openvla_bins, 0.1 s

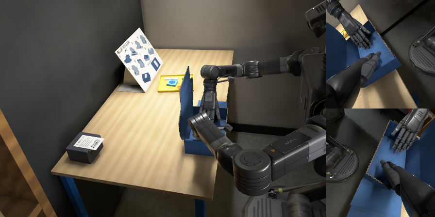R 263 30 1367, 31 62 72, -33 78 -54, 29, tips 56 104 74, 27 144 97, 4 153 102, -18 145 98, -40 123 85. L 183 189 1144, 6 91 40, -21 41 -89, 30, tips 55 -104 74, 26 -144 97, 5 -153 102, -17 -145 97, -40 -123 86. Base. Camera 1649, -9 -82 -57

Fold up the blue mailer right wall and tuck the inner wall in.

128 128 128 128 128 128 37 128 128 128 128 128 128 128 128 128 128 128 128 128 128 128 129 130 132 127 128 129 79 128 128 128 128 128 128 128 128 128 128 128 128 128 128 128 128 128 128
